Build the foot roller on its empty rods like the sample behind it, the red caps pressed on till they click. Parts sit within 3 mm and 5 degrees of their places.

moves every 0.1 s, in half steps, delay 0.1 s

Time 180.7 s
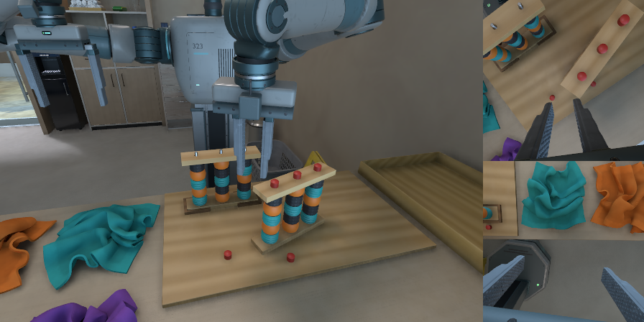C529 R396547406500600500401500489128e325506443 L508565353501599511599500485033e561494412

L558560456513448499500
L561574469512448501500
L560586479512448501500
L563602494512448503500
L561616510512450503500
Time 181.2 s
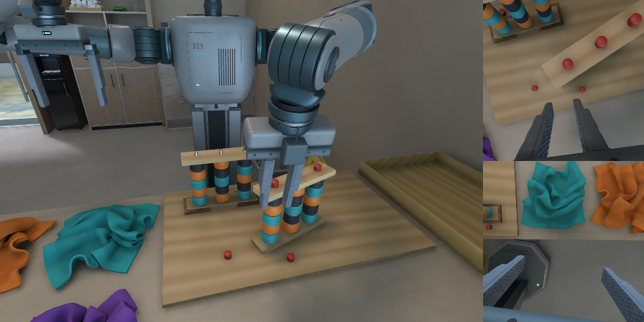C529 R396547406500600500401500489128e325506443 L519578345496598520598500521033e560507409

L555626527511452505500e550572508
L547626538509458504500
L534608541505470503500
L522584538
L512552527502492500500
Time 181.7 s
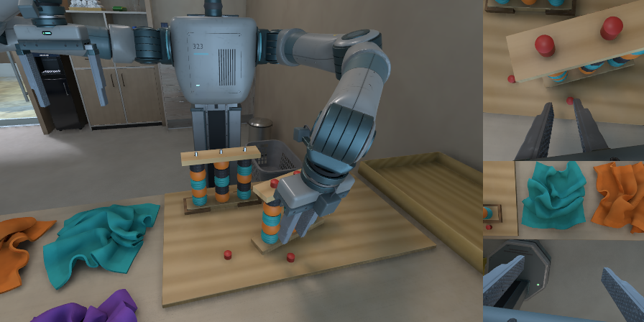C529 R397547406500600500401500489128e325507443 L529602350487596524588500547033e571518412

L506526518
hold
hold
hold
hold
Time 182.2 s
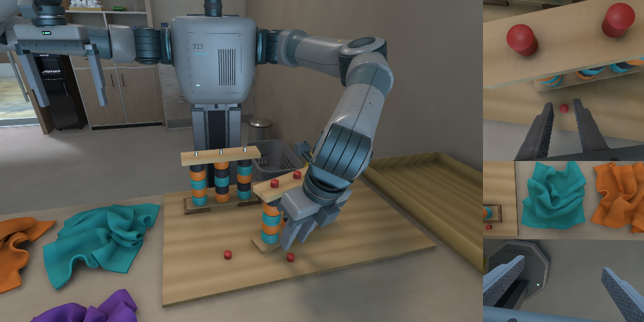C529 R396547406500600500401500489128e325507443 L529607353487596524587500549033e572520412

L501516502
L501532502
L501550502
L501556502
L501546502
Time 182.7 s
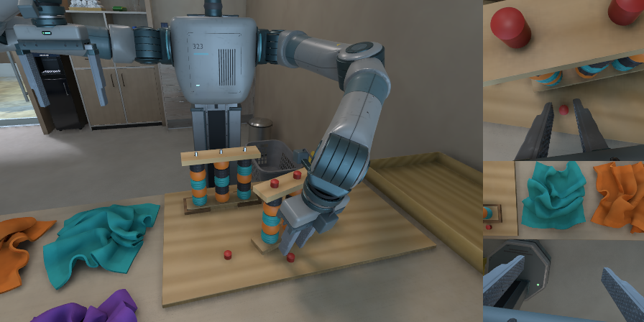C529 R396547406500600500401500489128e325507443 L529613353486596525587500549033e571524412

L503532503
hold
hold
hold
L501500502498500500467
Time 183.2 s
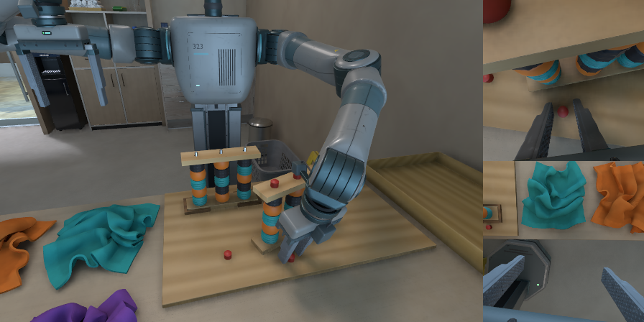C529 R396547406500600500401500489128e325507443 L530617353487596524587500549033e570526412

hold
hold
hold
L501494502
L501476502
L501452502500502500500
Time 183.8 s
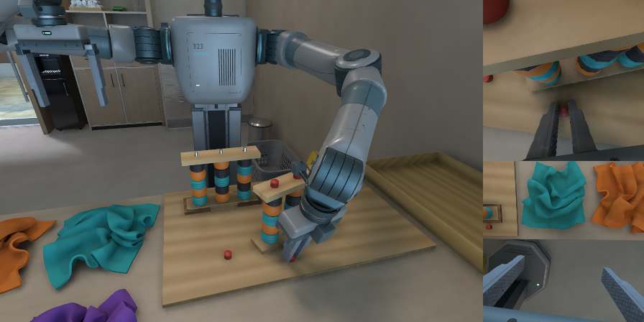C529 R396547406500600500401500489128e325507443 L530617353487596524587500549017e571526412

L504416501500510500500
L509388498500518500500
L513368497502530500500
L515364495502540500500
L515370497502548500500
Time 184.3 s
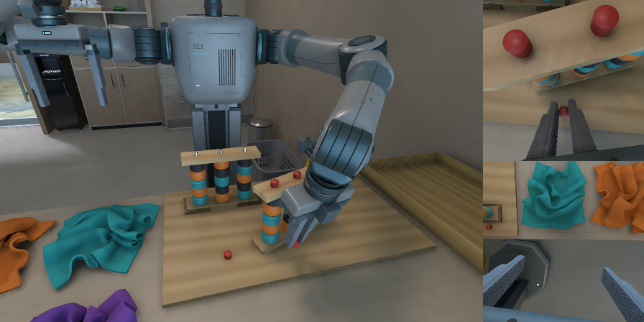C529 R396547406500600500401500489128e325507443 L531600352489596525592500540017e571515412

L513380499500550500500
L511390505500552500500
L508402508500552500500
L505414515500552500500
L499426522500552500500
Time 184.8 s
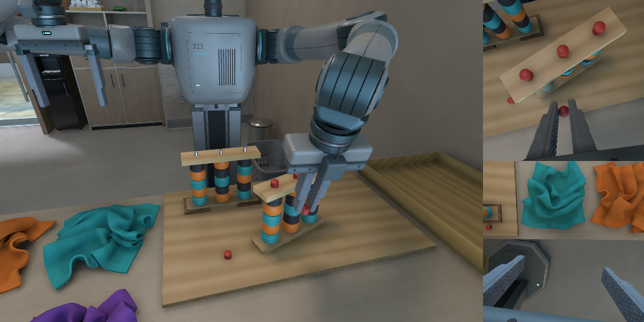C529 R396547406500600500401500489128e325507443 L533579351497596527599500510017e568506412

L495440532500550500500
L488452540500550500500e504460509
L484462550502550500500
L479472555502552500500
L475480562502552500500
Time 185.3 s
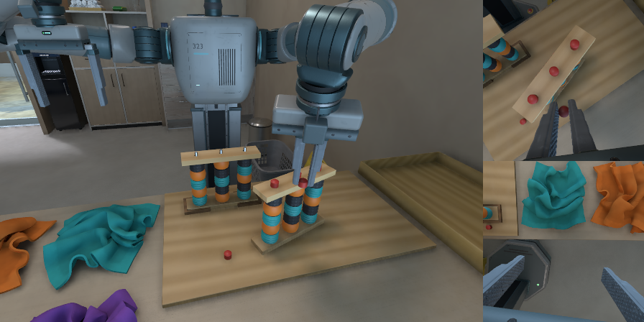C529 R396547406500600500401500489128e325506443 L531567358508596526596500472017e570496414

L472486565500552500500
L469492569500550500500
L468494573500550500500
L468500577502550500500
L465502580501552502500
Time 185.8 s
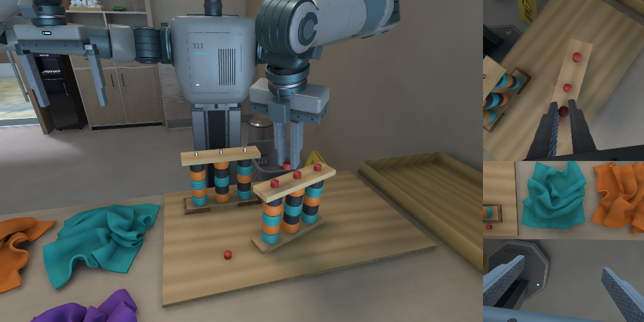C529 R396547406500600500401500489128e325506443 L525565369516596522583499444017e573492416

L464504584501550502500
L460506589501552502500
L457508597502550500500
L453512602502550500500e492488500
L450514609502548500500
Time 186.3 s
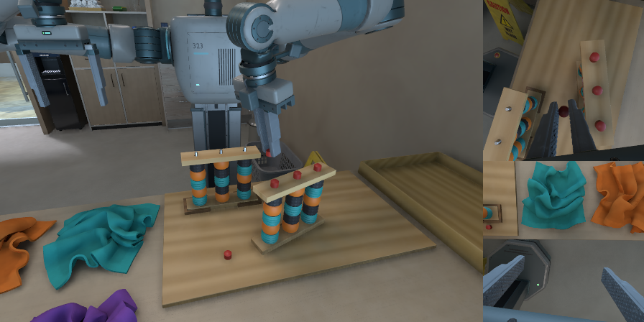C529 R396547406500600500401500489128e325506443 L517567387523596515556500417017e575490418

L447516613502544500500
L453516602502534500500
L464512582
L479508553
hold
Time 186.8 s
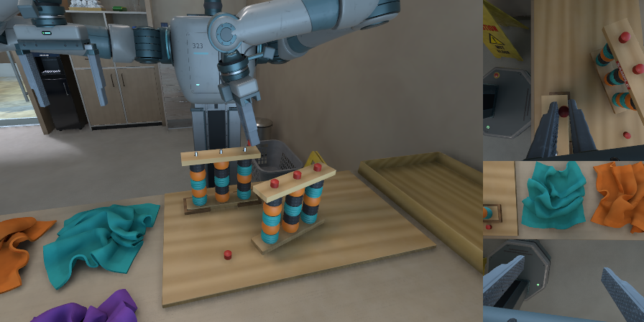C529 R396547406500600500401500489128e325506443 L508570406526596509534500406017e572488417

hold
hold
hold
L494500501
L488504499
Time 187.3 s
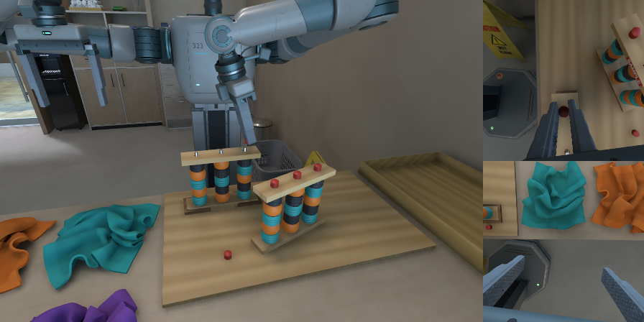C529 R396547406500600500401500489128e325506443 L507570408526596510533501406017e571488417

L488508499
L490512498
L496514499
L500514502
L501516502498502501500
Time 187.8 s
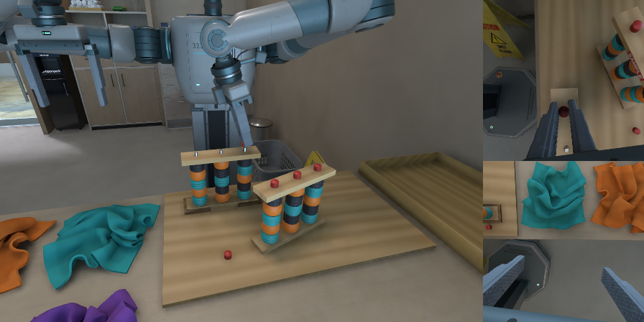C529 R396547406500600500401500489128e325506443 L504573407526596510534501406017e569490416

L501516502
L501512502
L501508502500500500500
hold
hold
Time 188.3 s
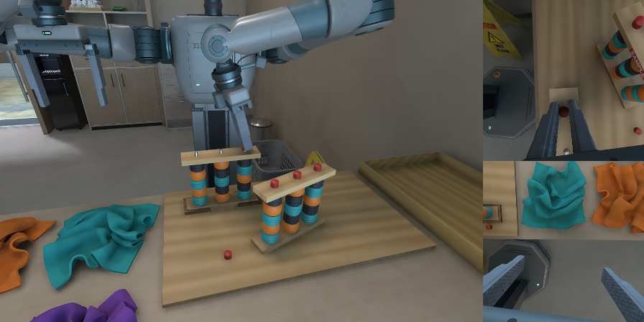C529 R397547406500600500401500489128e325506443 L505575407526596509533500406017e569491415

hold
L501498502500500500516
hold
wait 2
L501494502
L501476502
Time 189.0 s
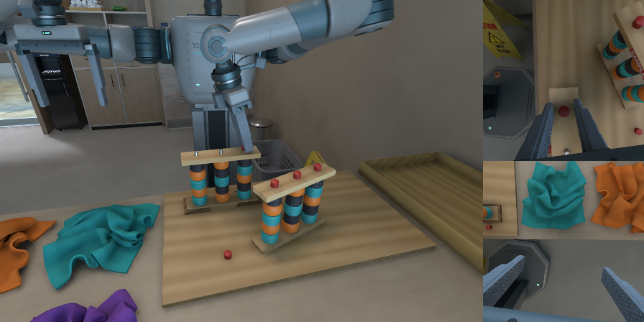C529 R396547406500600500401500489128e325506443 L504575407526596509533500406033e569491415

L500456498
L496454474500502502500
L490468446500504502500
L484496412499510504500e472510487
L481522389499516506500
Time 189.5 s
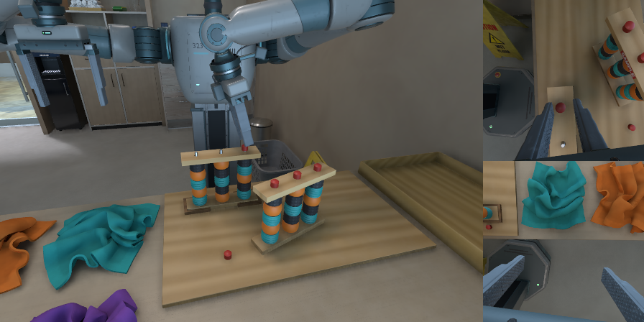C529 R396547406500600500401500489128e325506443 L503569402525596509532500405033e567489415

L479550380496520507500
L481572380496524509500
L482590387496526509500
L483600391495526511500
L484606395495528511500
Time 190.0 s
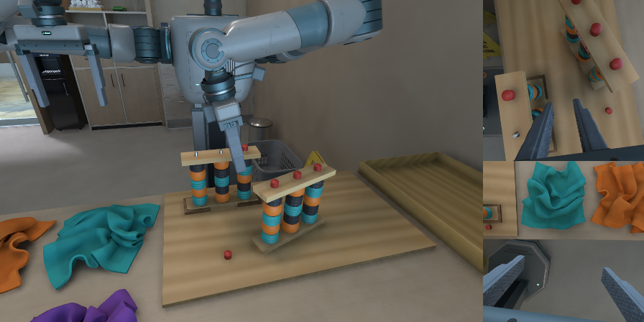C529 R396547406500600500401500489128e325506443 L499580379521598505518501402033e561500410

L484606395495528511500
L485604398496526509500
L484598402496522509500
L489584417496516507500
L490566436
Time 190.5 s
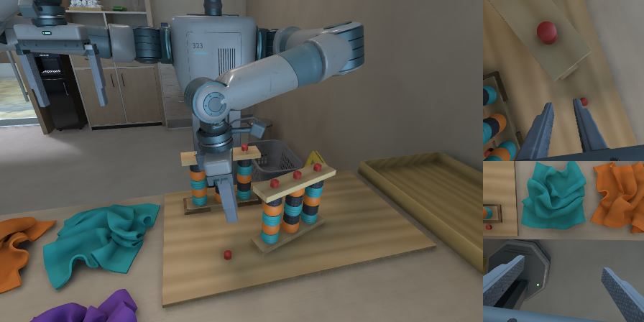C529 R396547406500600500401500489128e325506443 L496600359515599502502501400033e552516407

L495542462
hold
hold
hold
hold
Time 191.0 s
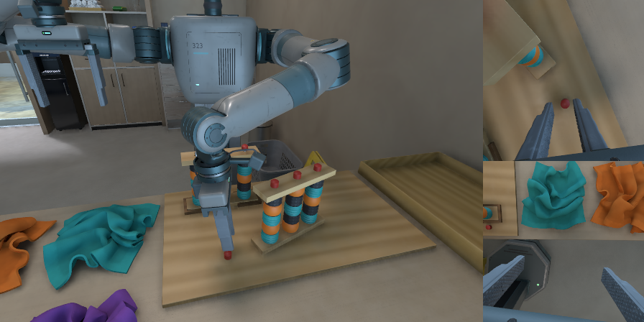C529 R396547406500600500401500489128e325506443 L495607353514599500499500400033e549520406

L501516502
L502534500
L500550500
L500556500
L502546500
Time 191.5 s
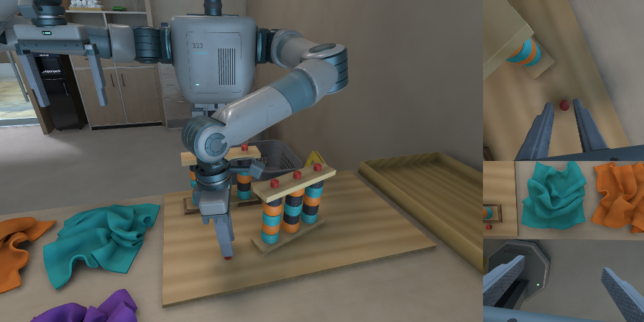C529 R396547406500600500401500489128e325506443 L494614352514599500499500400033e548524406

L503532503
hold
L501506502
hold
L501498502498500500467
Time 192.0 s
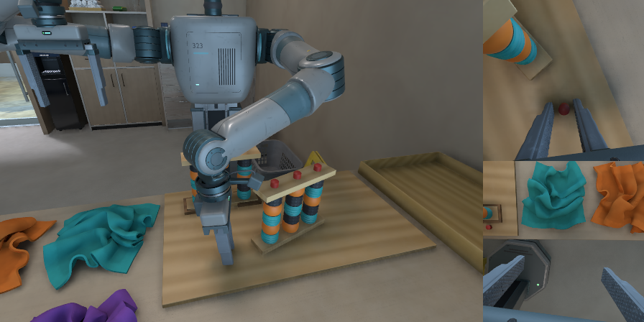C529 R396547406500600500401500489128e325506443 L494618352514599500499500400033e547527406

hold
hold
hold
L502494500
L501480502500502500500
L501458504500504500500
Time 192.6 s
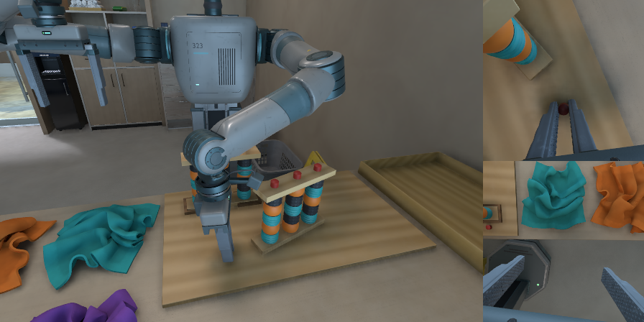C529 R396547406500600500401500489128e325506443 L494618352514599499499499400017e548526406

L500428518500510500500
L500404537500516500500
L500392560502524500500e541424508
L501388576502530500500e545418511
L500392588502532500500
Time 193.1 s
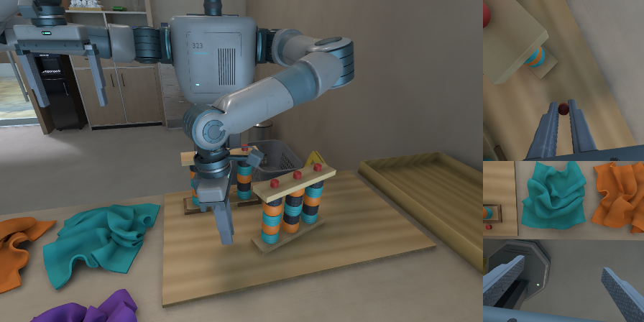C529 R396547406500600500401500489128e325506443 L494603358514599497489499401017e554514407

L498394596502534500500
L499398600502536500500
L498400602502536500500
L497406608502536499500
L494412612502534499500
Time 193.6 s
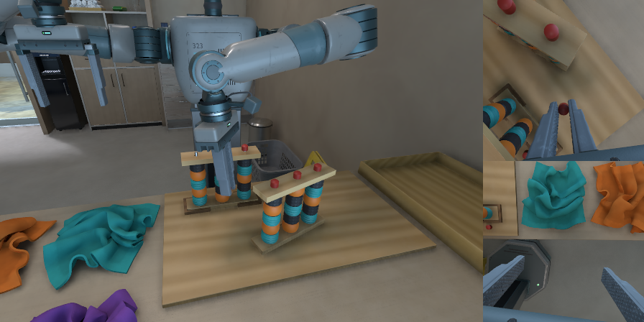C529 R396547406500600500401500489128e325506443 L493583376512599494466499406017e564500411

L489426617502530499500
L485444616502526500500
L482464603502518500500
L485482583e493478504
L490492553
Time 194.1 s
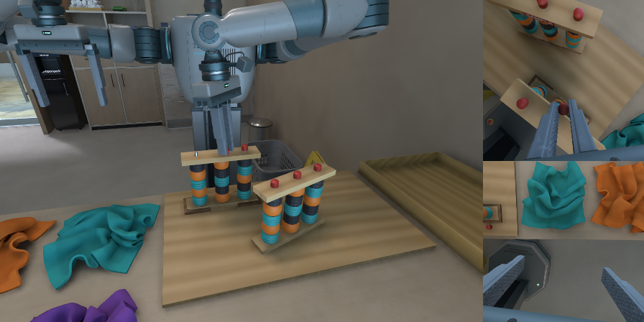C529 R396547406500600500401500489128e325506443 L491571397512599492450499414017e566492414

hold
hold
hold
hold
L494502507
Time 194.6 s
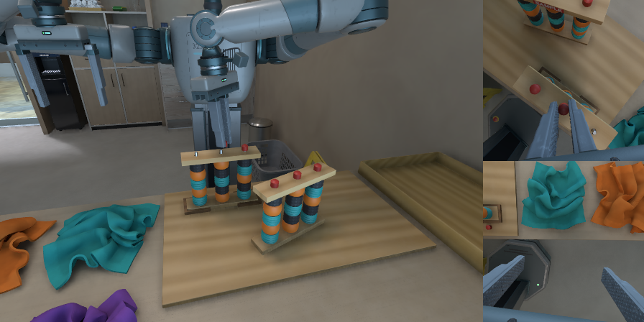C529 R397547406500600500401500489128e325507443 L490570401511599493449500414017e566490414

L489504510
L488510509
L490512508
L495514505
L499514504
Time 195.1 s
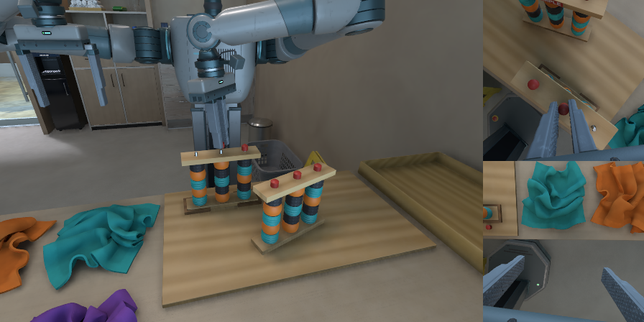C529 R396547406500600500401500489128e325507443 L487572402512599493449500414017e563491413

L501516502
L501516502
L501514502
hold
hold
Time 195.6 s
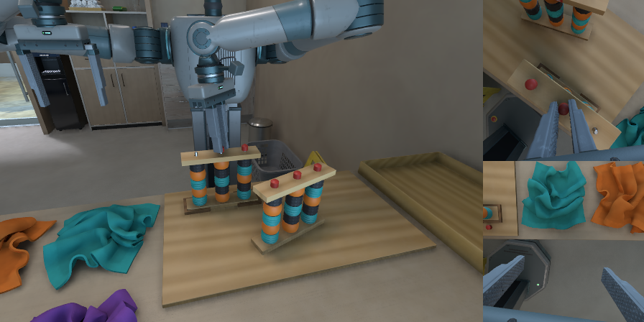C529 R397547406500600500401500489128e325507443 L487575402512599493449500414017e563493413

hold
hold
L501498502500502500516
hold
hold
hold
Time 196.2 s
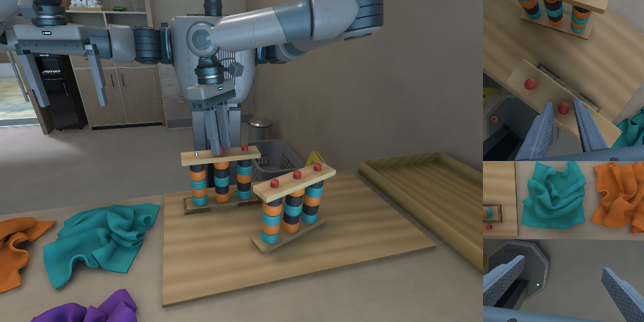C529 R396547406500600500401500489128e325507443 L487576402512599493448500414033e563493413

L503488503
L503472503
L490466514498502500500
L471472534498508500500
L450488554497520497500
L439504566497534495500
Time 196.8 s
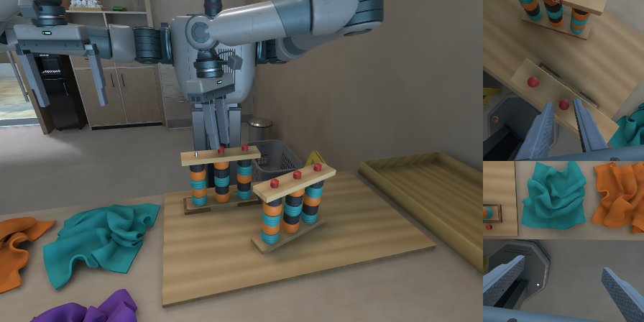C529 R397547406500600500401500489128e325507443 L485571405512599492446499416033e560490413

L439516566496544493500
L445528557496550493500
L457542543493552494500e435514487
L466558529493554494500
L472574514493554494500
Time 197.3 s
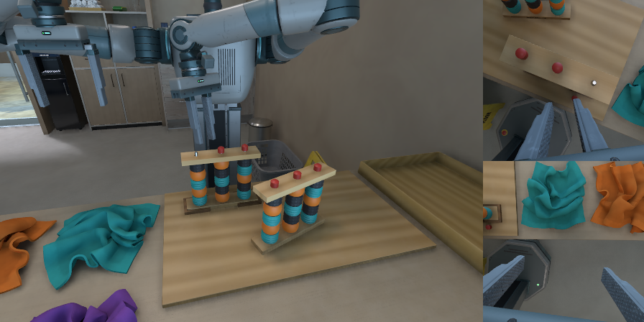C529 R396547406500600500401500489128e326506443 L474576415513598485424500435033e546492410

L474588504493554496500
L478602491493552496500
L482618481490550498500
L489616477492542498500
L495602476494530499500
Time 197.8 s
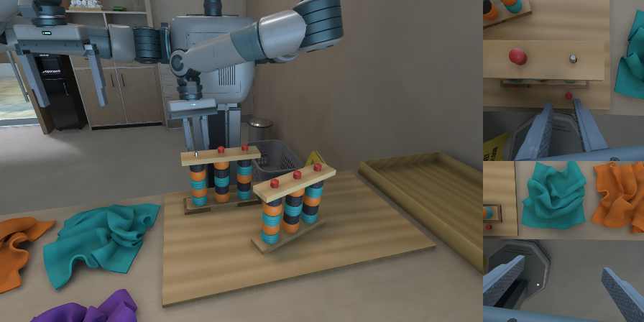C529 R396547406500600500401500489128e326506443 L470593415510597477407500463033e540501407

L500572482
L503540488498508500500
hold
L502504500
hold
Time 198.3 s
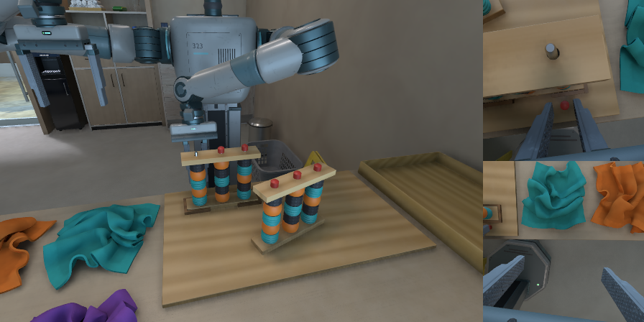C529 R396547406500600500401500489128e325506443 L469607411507596473403500476033e540511406

hold
hold
L500516502
L500534502
L500550502
L500556502
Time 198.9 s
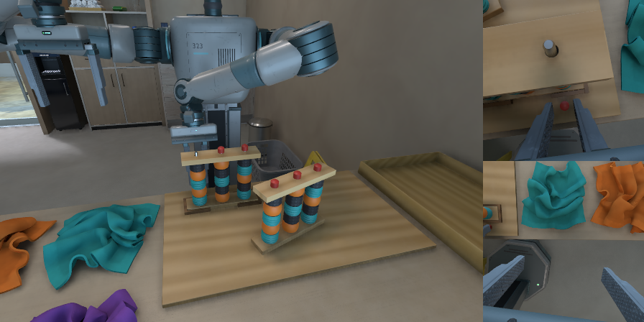C529 R396547406500600500401500489128e325506443 L469610411507596473403500476033e539514406

L502546500e492528498
L501532502e496522499
Le498510500
hold
hold
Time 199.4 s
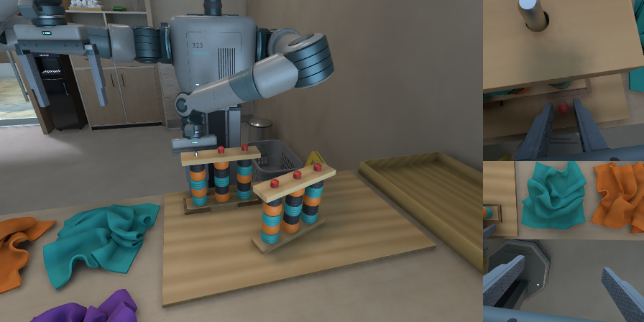C529 R396547406500600500401500489128e325506443 L469618411507596473403500476033e538519405

L501498502500500500467
hold
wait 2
L502496500
L501480502
L501456502
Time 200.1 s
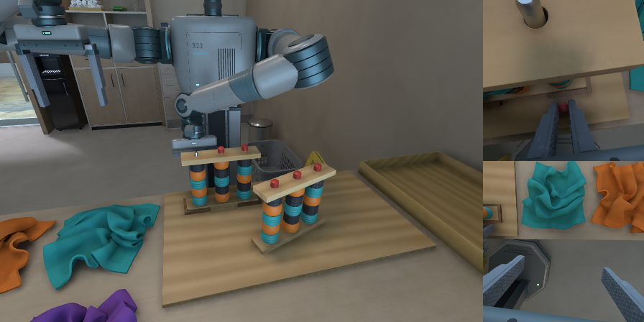C529 R396547406500600500401500489128e325506443 L469617411507596473403500476017e538518405

L501424504
L500396508
L499376512
L499364514500500500500
L499360512e514398518
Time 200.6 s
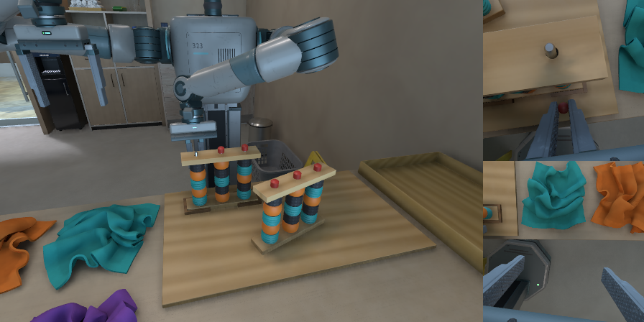C529 R396547406500600500401500489128e325506443 L469603412507596473403500476017e540509406

L501360504e517398523
L505366489
L508378467
L516406442
L520436423
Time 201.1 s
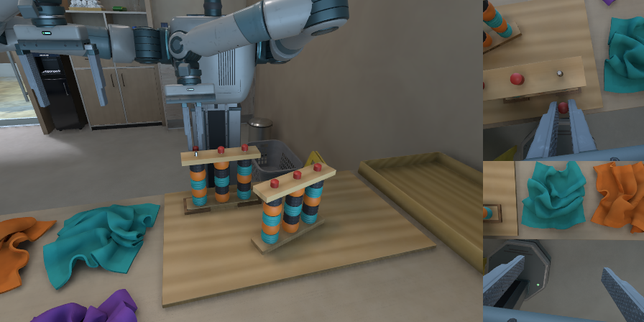C529 R396547406500600500401500489128e326507443 L469575410507596473403500476017e545488411

L521468421
L518490430
L513500456
hold
L504500493
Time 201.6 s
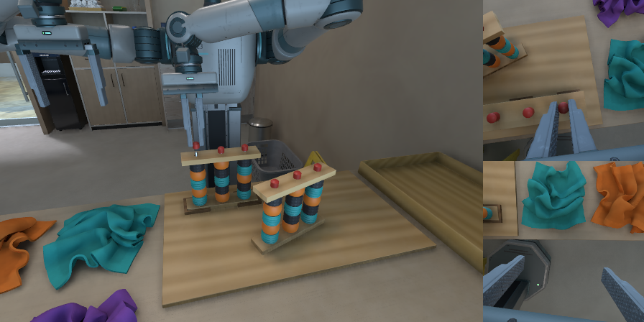C529 R397547406500600500401500489128e325507443 L472570397507596474403500476017e551488412

hold
hold
hold
L500502510
L496504516
L496508518500500502500
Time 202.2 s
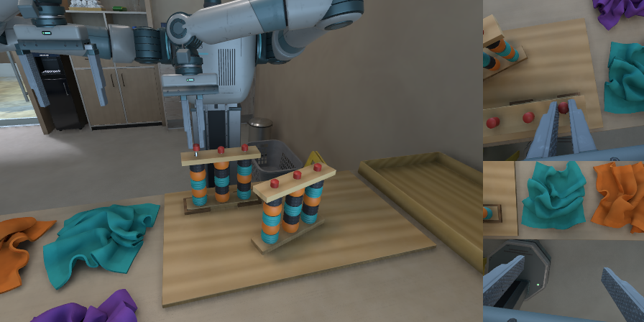C529 R396547406500600500401500489128e325507443 L472571396507596473403500476017e550488411

L497512514
L500514508
L501514506
L501516504
L501516502
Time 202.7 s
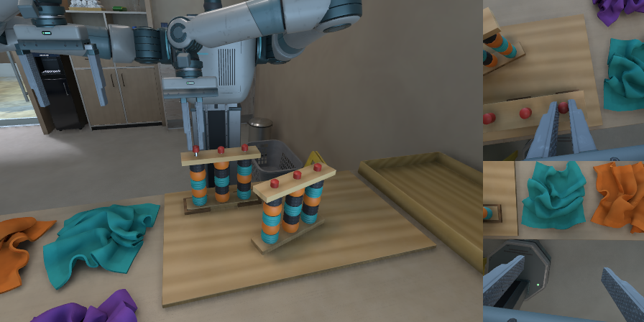C529 R396547406500600500401500489128e326507443 L471573398506596473403499476017e550490411

L503512503
hold
L501502502
L501500502
hold
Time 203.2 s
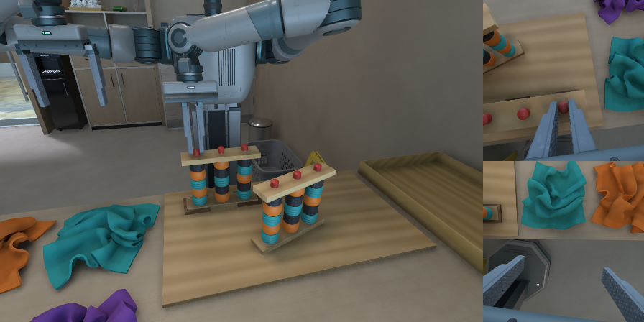C529 R396547406500600500401500489128e325507443 L471575398506596473403499476017e550491411

hold
L501500502500500500516
hold
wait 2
L501490502
L501476502
